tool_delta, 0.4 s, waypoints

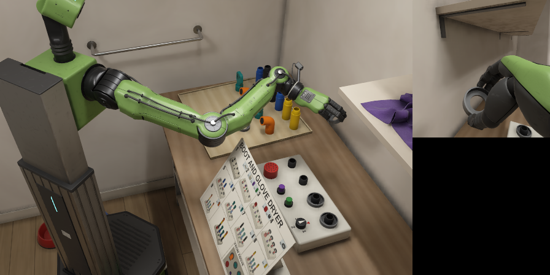R 407 869 1074, 72 70 -3, 36 -41 -84, 52, tips 15 13 124, 24 79 125, 6 79 125, -10 43 56. Base. Camera 1187, -1 67 75, 100 2 0

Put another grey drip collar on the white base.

R419497523503469541485t500515498i499492499m500492498r500500500 B500500500
